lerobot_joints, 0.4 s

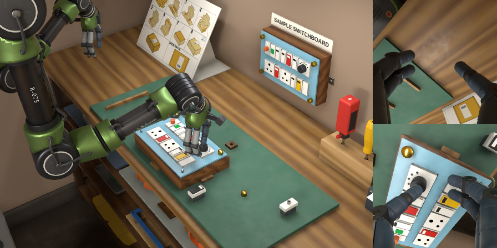R joints 9 -5 112 25 -75 141, 482 -242 103, 0 0 -100, -87 -50 0, 36, tips 0 -27 145, 12 26 146, -12 26 147. L joints 20 -2 119 -15 -80 -159, 461 385 166, 0 0 -100, 73 69 0, 56, tips 0 37 146, 12 -36 146, -12 -36 147. Torso joints 739. Base. Camera -131 -1194 1006, 42 69 -59, 83 -55 -6
{"right_j1.pos": 9.3, "right_j2.pos": -5.0, "right_j3.pos": 111.8, "right_j4.pos": 24.7, "right_j5.pos": -74.9, "right_j6.pos": 141.1, "right_grip.pos": 28, "right_thumb_x.pos": 0.0, "right_thumb_y.pos": -26.7, "right_thumb_z.pos": 145.0, "right_index_x.pos": 11.5, "right_index_y.pos": 25.9, "right_index_z.pos": 146.5, "right_middle_x.pos": -11.5, "right_middle_y.pos": 26.1, "right_middle_z.pos": 146.7, "left_j1.pos": 19.5, "left_j2.pos": -1.6, "left_j3.pos": 119.2, "left_j4.pos": -15.2, "left_j5.pos": -80.5, "left_j6.pos": -158.7, "left_grip.pos": 44, "left_thumb_x.pos": 0.0, "left_thumb_y.pos": 37.2, "left_thumb_z.pos": 145.7, "left_index_x.pos": 11.5, "left_index_y.pos": -35.7, "left_index_z.pos": 146.3, "left_middle_x.pos": -11.5, "left_middle_y.pos": -35.9, "left_middle_z.pos": 146.5, "t1.pos": 739.2, "forward.pos": 0.0, "left.pos": 0.0, "turn_left.pos": 0.0}

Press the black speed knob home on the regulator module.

{"right_j1.pos": 9.4, "right_j2.pos": -5.4, "right_j3.pos": 109.3, "right_j4.pos": 25.1, "right_j5.pos": -72.5, "right_j6.pos": 139.8, "right_grip.pos": 29, "right_thumb_x.pos": 0.0, "right_thumb_y.pos": -27.8, "right_thumb_z.pos": 145.4, "right_index_x.pos": 11.5, "right_index_y.pos": 25.3, "right_index_z.pos": 146.4, "right_middle_x.pos": -11.5, "right_middle_y.pos": 26.2, "right_middle_z.pos": 146.6, "left_j1.pos": 19.3, "left_j2.pos": -1.4, "left_j3.pos": 118.9, "left_j4.pos": -15.4, "left_j5.pos": -80.5, "left_j6.pos": -158.6, "left_grip.pos": 45, "left_thumb_x.pos": 0.0, "left_thumb_y.pos": 36.9, "left_thumb_z.pos": 145.8, "left_index_x.pos": 11.5, "left_index_y.pos": -36.1, "left_index_z.pos": 146.4, "left_middle_x.pos": -11.5, "left_middle_y.pos": -36.2, "left_middle_z.pos": 146.6, "t1.pos": 738.9, "forward.pos": 0.0, "left.pos": 0.1, "turn_left.pos": 0.0}
